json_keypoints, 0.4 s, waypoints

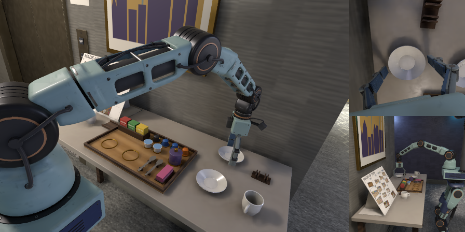R 645 -238 21, 0 -1 -100, -94 -35 0, 124. Base. Camera -70 -339 521, 77 43 -46, 53 -84 10
{"arm": {"points": [645.8, -237.1, 140.8, 713.0, -212.4, 20.5, 578.0, -263.4, 21.1]}, "base": [0.0, 0.0, 0.000]}

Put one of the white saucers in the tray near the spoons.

{"arm": {"points": [645.7, -237.2, 141.3, 703.2, -216.2, 21.1, 587.9, -259.8, 21.5]}}
